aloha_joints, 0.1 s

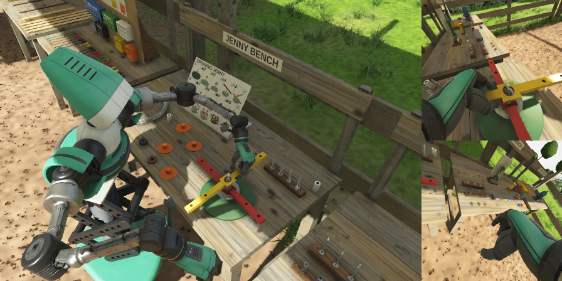R joints 112 76 -73 87 87 -81 6, 556 -442 283, 0 0 -100, 100 9 0, 42, tips 15 7 125, 15 86 125, 6 43 74, -10 41 65, -21 39 59. L joints 92 40 -79 80 111 -56 -1, 596 53 123, -29 -38 -88, -76 65 -3, 10, tips 17 -28 124, 17 -62 125, 7 -45 63, -10 -43 56, -22 -41 51. Torso joints 186. Base. Camera 644 -799 1081, -13 73 -67, 98 18 0
[1.613, 0.698, -1.379, 1.388, 1.945, -0.974, -0.014, 0.11, 0.017, -0.028, 0.124, 0.017, -0.062, 0.125, 0.007, -0.045, 0.063, -0.010, -0.043, 0.056, -0.022, -0.041, 0.051, 1.957, 1.323, -1.273, 1.521, 1.521, -1.406, 0.103, 0.44, 0.015, 0.007, 0.125, 0.015, 0.086, 0.125, 0.006, 0.043, 0.074, -0.010, 0.041, 0.065, -0.021, 0.039, 0.059, 0.186, 0.000, 0.000, 0.000]

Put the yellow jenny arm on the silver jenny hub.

[1.609, 0.698, -1.382, 1.393, 1.937, -0.967, -0.010, 0.00, 0.021, -0.051, 0.116, 0.020, -0.040, 0.116, 0.007, -0.045, 0.063, -0.011, -0.042, 0.056, -0.021, -0.041, 0.052, 1.957, 1.325, -1.273, 1.523, 1.521, -1.406, 0.104, 0.43, 0.015, 0.007, 0.125, 0.015, 0.086, 0.125, 0.006, 0.043, 0.074, -0.010, 0.041, 0.065, -0.021, 0.039, 0.059, 0.187, 0.000, 0.000, 0.000]
